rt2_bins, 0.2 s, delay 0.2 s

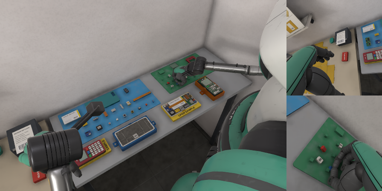R 419 -418 1, 0 0 -100, 92 -40 0, 0, tips 18 39 104, 19 53 106, 6 44 69, -9 40 61, -21 39 56. L 415 274 340, 0 0 -100, -100 0 0, 96, tips 15 12 123, 21 -106 124, 4 -106 125, -12 -107 122, -28 -104 102. Base. Camera 116 328 812, 39 -53 -75, -83 -56 -3

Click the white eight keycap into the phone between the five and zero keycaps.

0 128 128 129 128 128 128 255 128 129 128 128 129 129 128 128 128 128 128 128 128 128 128 128 128 128 128 128 128 0 128 128 128 128 128 128 128 128 128 128 128 128 128 128 128 128 128 128
